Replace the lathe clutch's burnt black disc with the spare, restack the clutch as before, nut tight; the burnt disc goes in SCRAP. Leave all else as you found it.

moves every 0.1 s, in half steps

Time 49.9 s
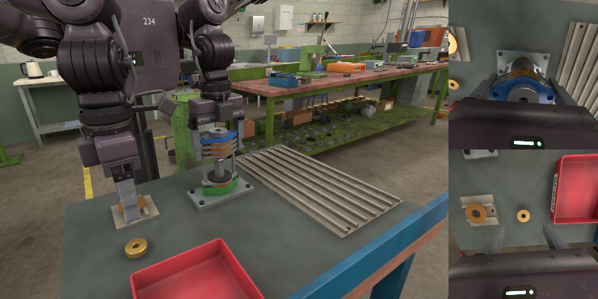C523 R459562334500600500551500414074e389469339 L495560379500600500587500550096e526464442

L505434504e493470511
L517452509e500478516
L534464514e509484523
L556478523e518492531
R501498506 L571486530e523496538
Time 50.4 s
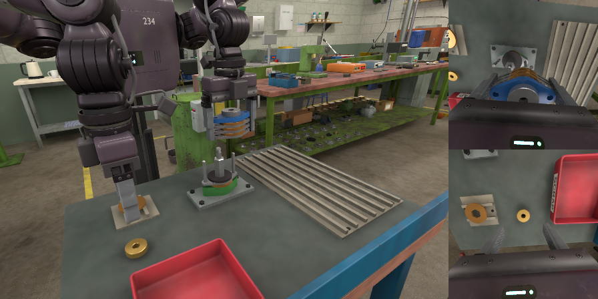C523 R459562334500600500551500414074e389469339 L505550383500600500587500550096e528458449

R509494518 L579492534e522496541
R518486534 L581494533e521498539
R532480553 L580494532e519502535
R543476568 L580492532e515502533
R547474575e559472516 L581494533e514502531
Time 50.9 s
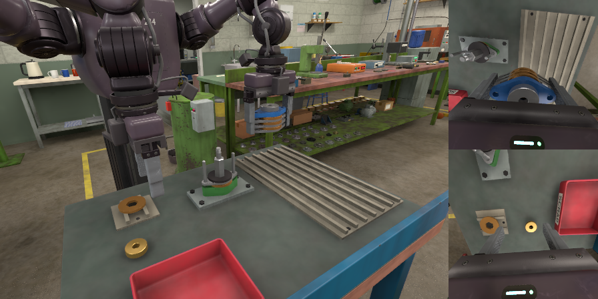C523 R467557346500600500551500414074e395467340 L528550391500600500587500550096e535458461

R547472575e562462521 L581494533e512502528
R550476575e563472523 L578494533e509502523
R551482574 L574492530e507504519
R552486571 L565492527e505504513
R554490570 L553492522e503502505
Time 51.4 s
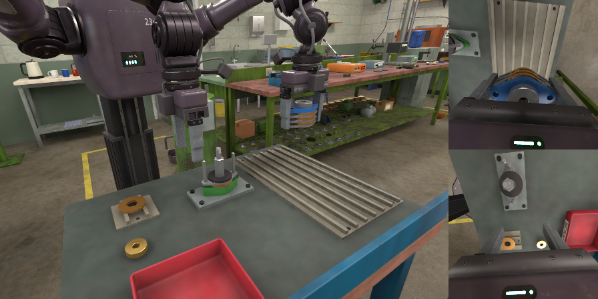C523 R483552366500600500551500414074e412460346 L549550398500600500587500550096e538459470

R554494568 L538492517e502502499
R552498564 L523492512e500500496
R542498552e554494533 L508492505e498500492
R526498536e537486531 Le498502489
R510496517e518490519
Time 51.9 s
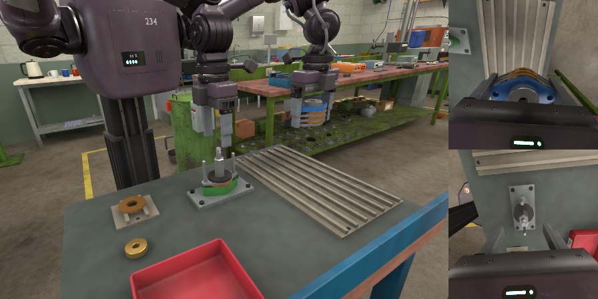C523 R495552380500600500551500414074e428458354 L554551400500600500587500550096e538459471

Re506498506
hold
hold
hold
hold
